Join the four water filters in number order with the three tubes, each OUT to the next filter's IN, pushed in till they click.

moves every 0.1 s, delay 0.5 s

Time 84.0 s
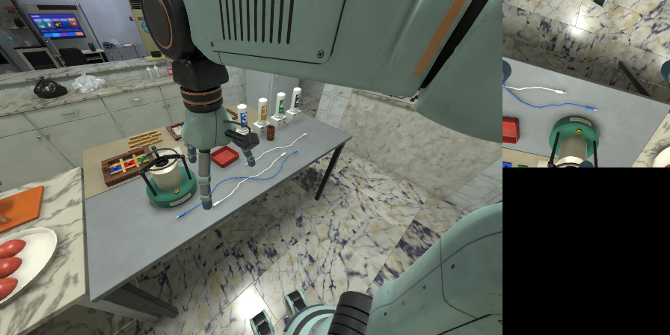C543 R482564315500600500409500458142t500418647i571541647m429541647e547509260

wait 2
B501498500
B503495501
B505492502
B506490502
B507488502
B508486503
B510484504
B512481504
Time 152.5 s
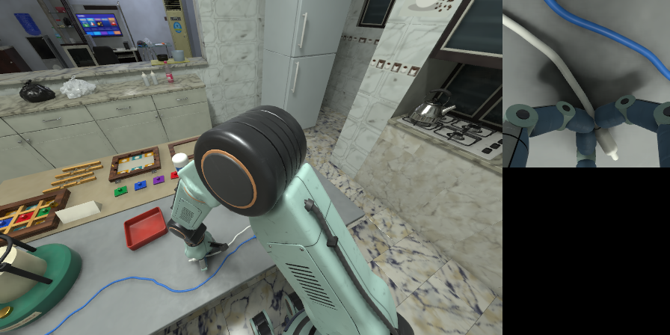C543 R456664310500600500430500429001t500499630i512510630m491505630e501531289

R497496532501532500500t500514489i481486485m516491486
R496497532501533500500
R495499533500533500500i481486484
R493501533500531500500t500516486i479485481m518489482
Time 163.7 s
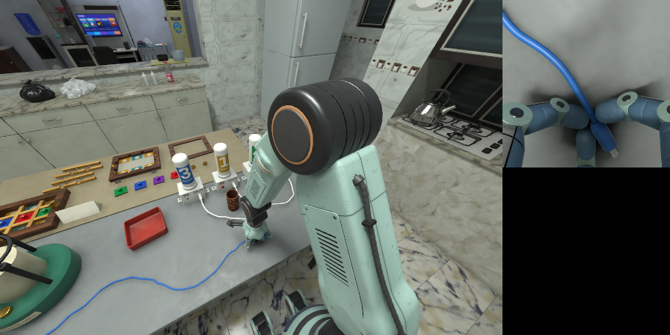C543 R503669325500600500556499583011t500495632i515509632m484509632e521527298

R502492501t500517485i477486480m521488481
R507486505t500520481i474483473m523487477
R514482511i475483474
R523483518t500516486i478484480m519489482
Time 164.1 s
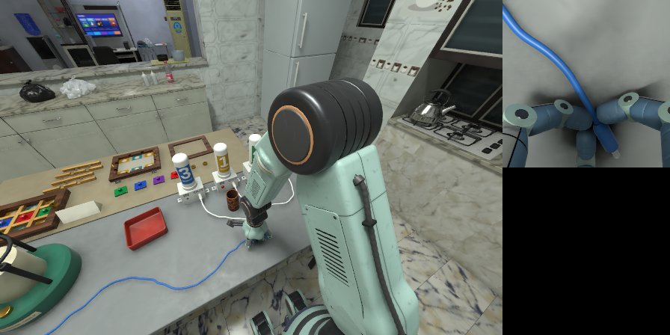C543 R503669325500600500556499583009t500497632i515510632m486508632e521527298

R532487523t500513490i482486485m515491487
R539490528t500510493i486489490m510494491
R541493530t500510493i486489490m510494491
R542495530500496500500t500510493m510494492
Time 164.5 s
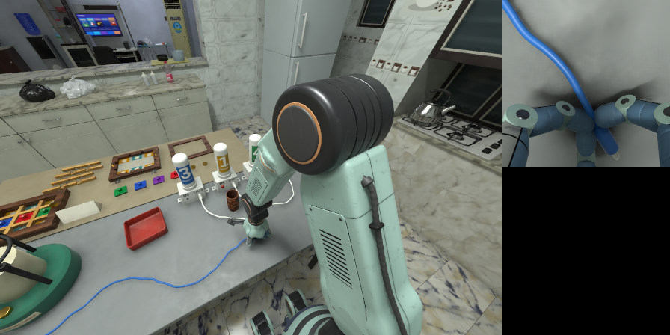C543 R505666326500600500556499583001t500500630i512510630m491505629e523525296

R543495531500490500500
R543495531500483499500t500512491i484488487m513493489
R544496531501476499500t500510492i486489489m511494491
R543496530501472500500t500513490i483487486m514492488
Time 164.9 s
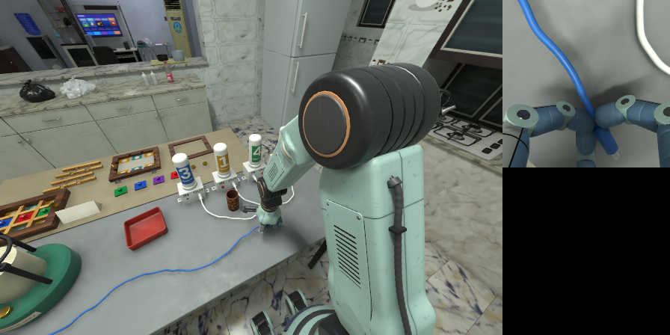C543 R518660336500600500556500583001t500499631i512510631m491505630e531522295

R543495530500470500500t500515488i480486483m516491485
R542495532500469499500t500517486i478484480m519489482
R541496534501469499500t500518483i476482476m521488478
R534498537501469499500t500520480i474481472m523486474
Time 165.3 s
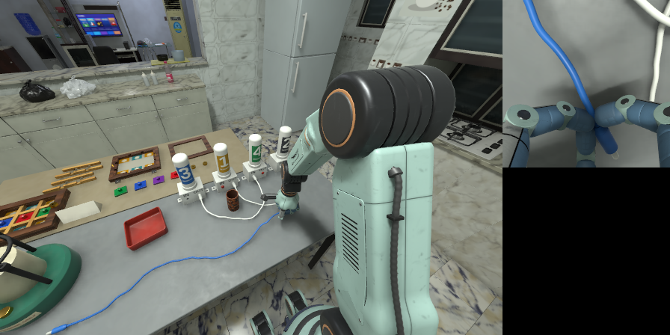C543 R539657351500600500539500592002t500500631i512510631m491505630e540525302

R527499542500469499500i473481472
R517502548500469500500m523486474
R507505550500470500500t500520481
R499508550501471500500
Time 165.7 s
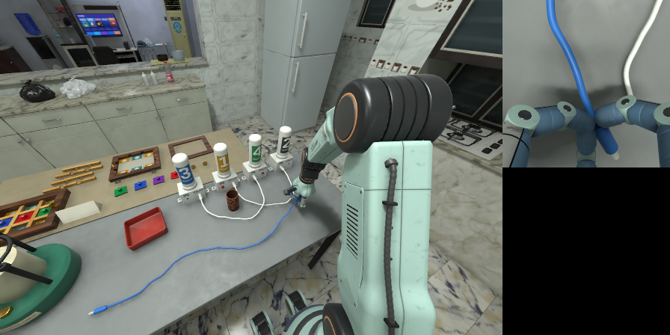C543 R555655363499600500500500600002t500500631i512511631m491505630e546528307

R492509548501474500500
R489509542501480500500
R489509533501487500500
R490507525501493500500t500518483i475482476m521487478
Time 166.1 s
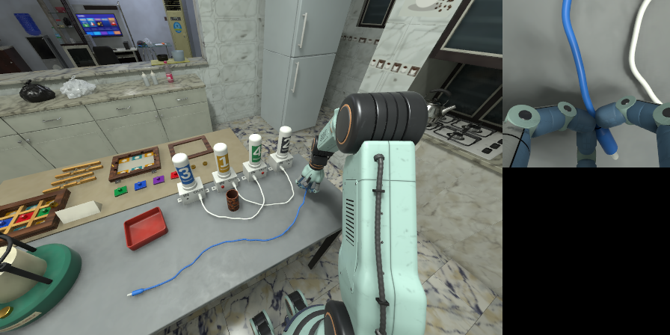C543 R567654382500600500455500589001t500500631i511511631m491505630e552537317

R493505517t500519483i475481475m522487477
R495503510t500516486i478483480m519489482
Rt500513490i482485486m515491487
Rt500510493i486488490m511494491
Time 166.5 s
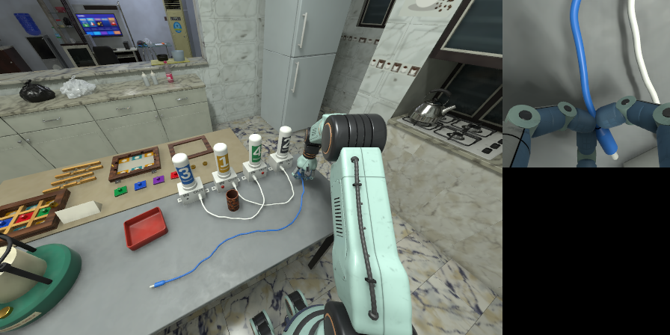C543 R565658402500600499425500566002t500501631i511511631m491505630e553552329

hold
hold
R497498507m512493490
R493497513
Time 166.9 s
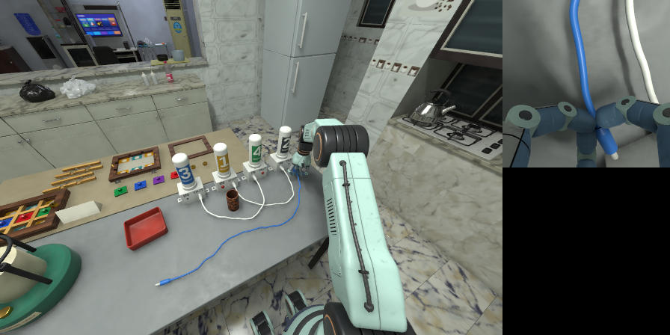C543 R562660411500600500421500561001t500500631i511511631m491505631e552560333

R493498513
R495499509
R497500505
R498500505
